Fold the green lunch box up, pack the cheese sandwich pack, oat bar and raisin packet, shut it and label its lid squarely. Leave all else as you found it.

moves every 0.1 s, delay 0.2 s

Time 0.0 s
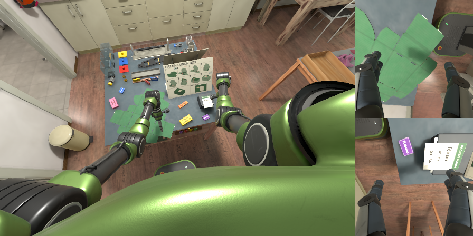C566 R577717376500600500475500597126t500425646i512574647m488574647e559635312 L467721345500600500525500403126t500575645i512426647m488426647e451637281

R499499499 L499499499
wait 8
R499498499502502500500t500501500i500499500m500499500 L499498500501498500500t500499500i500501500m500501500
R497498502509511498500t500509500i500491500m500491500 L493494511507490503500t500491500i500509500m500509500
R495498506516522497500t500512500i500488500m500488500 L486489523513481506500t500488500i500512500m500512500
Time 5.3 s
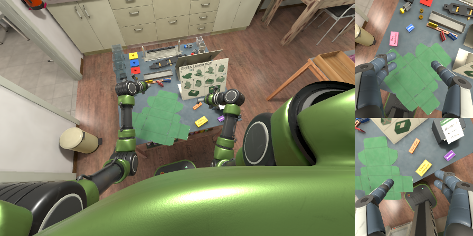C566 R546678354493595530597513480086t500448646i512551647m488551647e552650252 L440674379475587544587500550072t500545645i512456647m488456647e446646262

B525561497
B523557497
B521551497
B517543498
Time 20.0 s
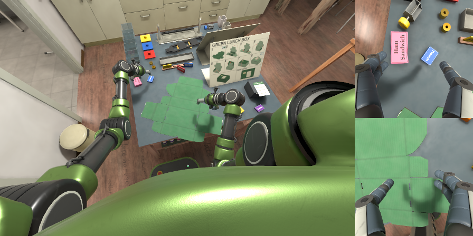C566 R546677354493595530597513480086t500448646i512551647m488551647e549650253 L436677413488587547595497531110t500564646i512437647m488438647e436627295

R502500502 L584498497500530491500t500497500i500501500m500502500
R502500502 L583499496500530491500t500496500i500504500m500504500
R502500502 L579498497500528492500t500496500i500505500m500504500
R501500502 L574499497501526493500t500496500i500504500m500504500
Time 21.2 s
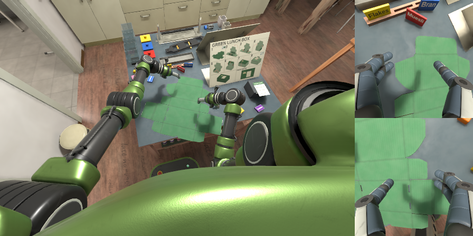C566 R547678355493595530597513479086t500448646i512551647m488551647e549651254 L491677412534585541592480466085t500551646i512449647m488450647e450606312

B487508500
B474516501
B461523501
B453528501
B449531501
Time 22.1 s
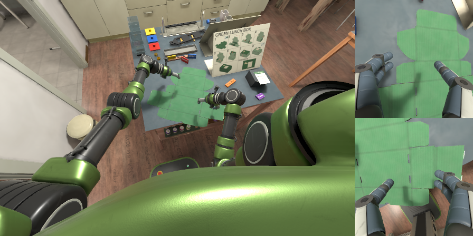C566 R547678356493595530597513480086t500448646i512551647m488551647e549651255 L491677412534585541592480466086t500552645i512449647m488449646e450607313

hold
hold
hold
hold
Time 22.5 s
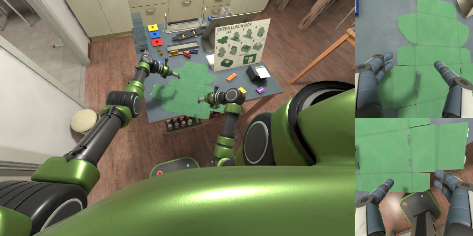C565 R548678357493595530597513479086t500448646i512551647m488551647e549651256 L491676413534585541592480466086t500552645i512449647m488449646e450606315

hold
hold
hold
hold
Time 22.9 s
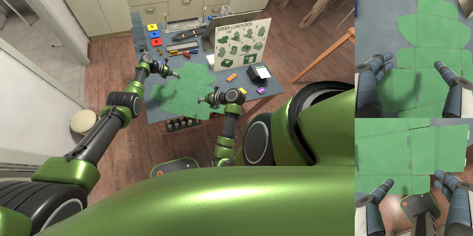C566 R547678355493595530597513479086t500448646i512551647m488551647e548651253 L491677411534585540592480466086t500552645i512449647m488449646e449606312

hold
hold
hold
hold
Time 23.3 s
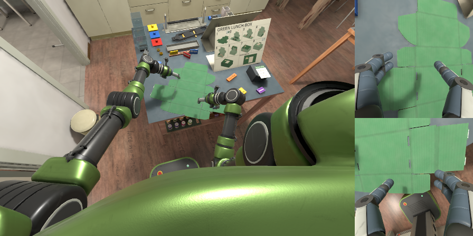C566 R547678355493595530597513479086t500448646i512551647m488551647e549651254 L491677412534585541592480466086t500552645i512449647m488449646e450606313

R500513498 L500508499504493500500
R500527498 L501518501507486500500
R501540498 L502527501510480501500
R501543497 L502528502512477501500
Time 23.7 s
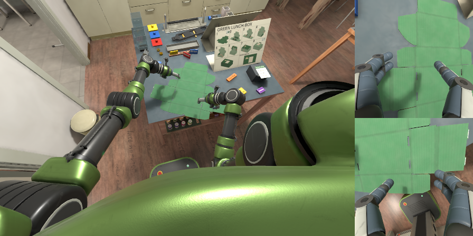C566 R547678355493595530597513479086t500448646i512551647m488551647e548651254 L491677412533585542592480467086t500552645i512449647m488449646e450607312

R501535497 L502529502512476501500
R500524498 L502529502512477500500
R500515499 L501525501509483500500
R499510499 L500520500
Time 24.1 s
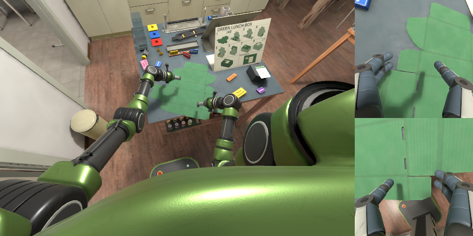C566 R548691355493595530597513479085t500448646i512551647m488551647e548650251 L491686413521580556598484486086t500552645i512449647m488449646e452621301

R499506499 L499515499
R499503499 L499513499501498500500
L499508499
hold
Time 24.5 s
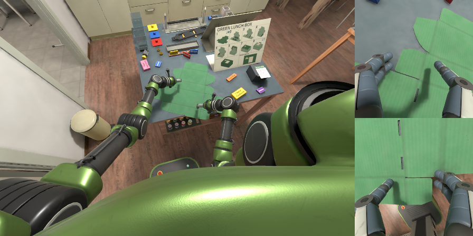C566 R548695355493595530597513479086t500448646i512551647m488551647e548650251 L492693414513575565599484499086t500552645i512449647m488449646e454624298

hold
hold
Lm500499501
hold
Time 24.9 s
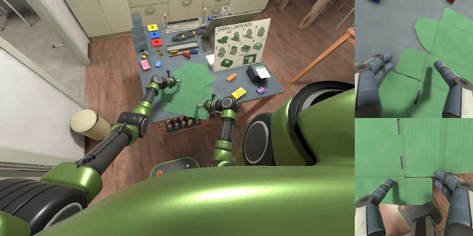C566 R548696355493595530597513479086t500448646i512551647m488551647e548650252 L491694415511575566599485500086t500552645i512449647m488450646e454623300

hold
Lm500499502
R500499501
Lm500498502
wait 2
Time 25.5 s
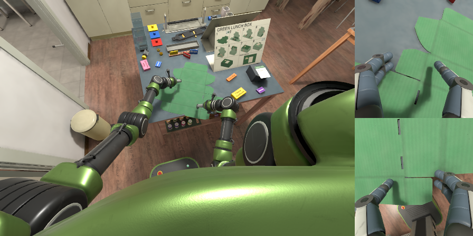C566 R548696356493595530597513479086t500448646i512551647m488551647e548650252 L491694415510575565599486501086t500552645i512449647m488450646e455623300

R496500505 L499502494
R493501506 L496500489
R486501501500497500500 L487499479500498498500
R481500491500495500500 L476499470500495498500
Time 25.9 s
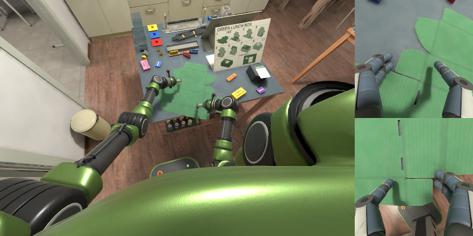C566 R547696356493595530597513479086t500448646i512551647m488551647e548650252 L491694415510575566599486501086t500552645i512449647m488450647e454623299

R476500484500492500500 L466500463500493499500m500497500
R474500481501491500500i500499500m500497500 L461500461499492499500m500497499
R473500482501490501500 L459500462499491499500
R472500484500490501500m500496500 L459500464499491499500
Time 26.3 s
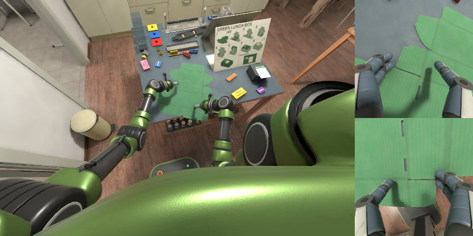C566 R542696354492595529598513485087t500448646i512551647m488553647e548650250 L484694407508575566599485505086t500552645i512449647m488449648e451633287

R471500486500490501500m500496500 L458500465500491499500m500499499
R470500488500490500500m500495500 L458501465500491499500
R469500489500490500500 L456501466500490500500m500500499
R468500491500490500500 L456501467500490500500
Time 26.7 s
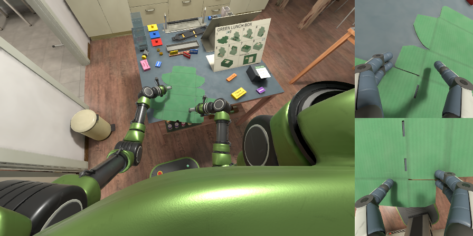C566 R533696350489595529599513495087t500448646i512551647m488553646e549650247 L472694396502575566598484514087t500552645i512449647m488448647e447642273

R467500493500490501500m500495500 L455501468499490500500
R466500495500491501500 L455501470499490500500m500500501
R466498496500491501500 L454500471499490499500
R465497497500491501500m500496501 L453501473500490500500
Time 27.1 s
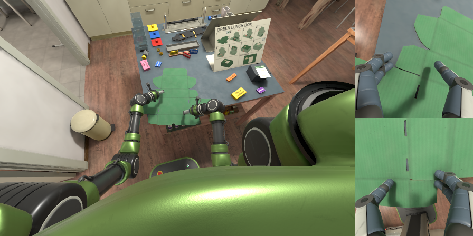C566 R524696347486595527599513506086t500448646i512551647m488551646e550650246 L458694387496575566596485524086t500552645i512449647m488449646e444647261

R464497499500490501500 L453501474500490500500
R464497501500490501500 L452501475500490500500
R464498503500490500500 L452500476500490500500
R464499504500491500500 L452500478500490500500m500501500
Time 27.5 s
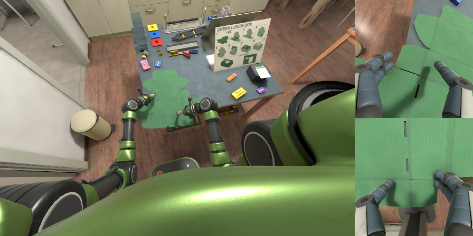C566 R513695346483595526598513515086t500448646i512551647m488551647e552650249 L444694379489575566593485533086t500552645i512449647m488448647e442649252

R467499505500492500500 L455499481500490500500
R471500505500493501500 L460499485500491500500
R477500504500495501500m500498500 L468500488500493500500
R484500503500496501500 L477500492500495500500
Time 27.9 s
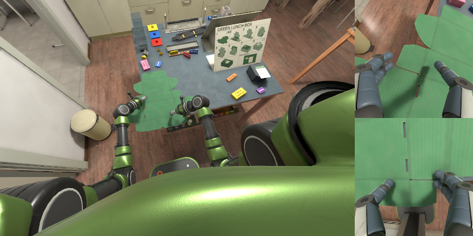C566 R502695348481595524596513524085t500448646i512551647m488550647e552651255 L429694373482575564589484543086t500552645i512449647m488449647e441650245

R490500501m500498500 L487499495
R494498501t500496500i500505500m500503500 L494497496t500496500i500504500m500503500
R490488505498500499500t500487500i500513500m500513500 L502485493499498497500t500488494i500512494m500511494
R481478512495501497500t500480500i500520500m500522500 L509474486498497493500t500488492i500512492m500511493
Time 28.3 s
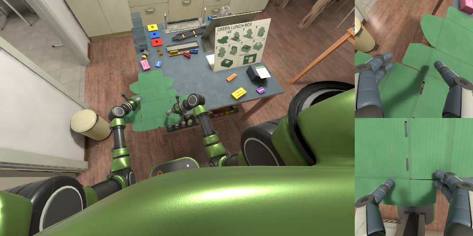C566 R497695349480595523595513528086t500448646i512551647m488550647e551651259 L422694370479575563587484547086t500552646i512449647m488449647e441650243

R464478521492502493500t500482500i500518500m500521500 L518476471495496487500t500486486i500513486m500513487
R449485527489503491500t500489499m500512499 L526486456494494482500t500491493i500506495m500507495
R437494530487503489500 L531497444492493479500t500492498i500505499m500506498
R433499531487503489500 L534502439492493478500t500499496i500502496m500502496
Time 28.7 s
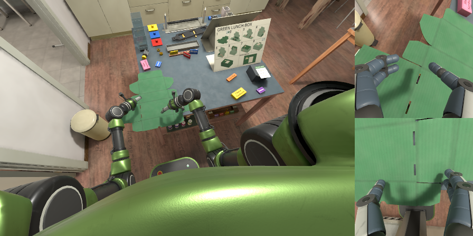C566 R490690353484597518596510527126t500427646i512572647m488573647e549651266 L425688365484578560584479551054t500536635i512465636m488465637e441651240

R437508528488502490500 L534503437492493477500t500498496m500502494
R447516524490502492500 L535504437492492477500t500499496i500502495m500501495
R464520516 L535504437492492477500t500498499i500501500m500501500
R481520508497501497500 L535505436492492477500t500488494i500509496m500509496
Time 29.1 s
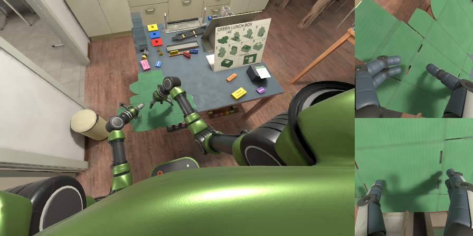C566 R471691362496600504597502523126t500425645i512574647m488574646e536646287 L436689346499585552573465559046t500532631i512469632m488468632e446650225

R493518502 L535505437492493477500t500500499i500501499m500502499
R499516500 L534509439493493477500
L527525452495494480500t500506502
R501506500 L518540466498496485500i500498501
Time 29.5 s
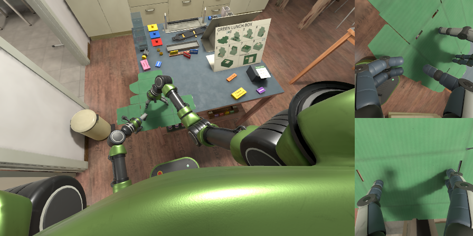C566 R464697365500600500598500522126t500425645i512574647m488574646e528641296 L447690327516588546557454568037t500527628i512473630m488473630e451647208

Ri500499500m500499501 L509539482500498491500
hold
Rt500501501m500498501
L501503499
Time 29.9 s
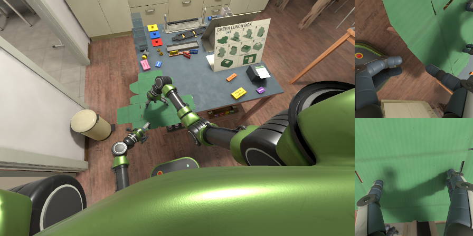C566 R464698366500600501598500522126t500425645i512575646m488575646e528641297 L453700317528585544546448572043t500531629i512470631m488471630e454644200

Ri500498501
hold
Ri500498501m500497501
hold
L500500501
Ri500497501 L501500501
R501506499
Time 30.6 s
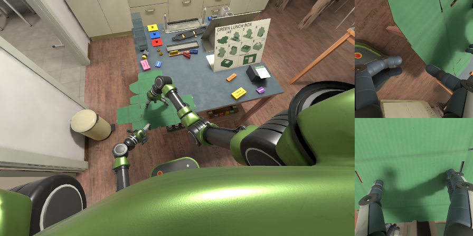C566 R464698366500600500598500522126t500424646i512575646m488575646e528641297 L453702316528585544546447572043t500531629i512470631m488471630e455644199

Rm500497501
hold
Rt500502500
hold
Rm500496501
Rm500496502 L498500509500501500500
Ri500496502 L496500525500502500500
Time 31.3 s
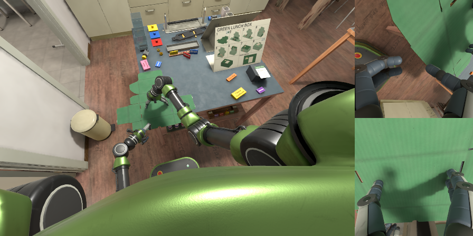C566 R464698366500600501598500522126t500425645i512575646m488575646e528641297 L453702317528585544546447572043t500531629i512470631m488471630e454644199

Rt500502501 L495493533501503499500
Rm500495502 L497481527503503498500
L503472518504502497500
L513467514505503497500
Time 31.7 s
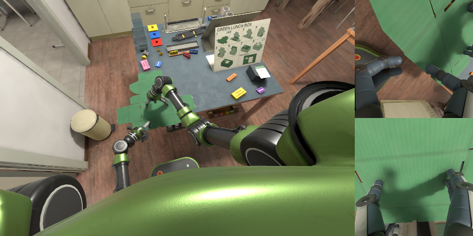C566 R464698366500600501598500522126t500425645i512575646m488575646e527641297 L452702322529585544547447571043t500531629i512470631m488471630e453646204

Rt500502502m500495502 L521468515504506497500i500503499
Ri500495502 L528470519503512498500
L529473521502517499500i500509498
Rm500494503 L526475523501521500500i500510497
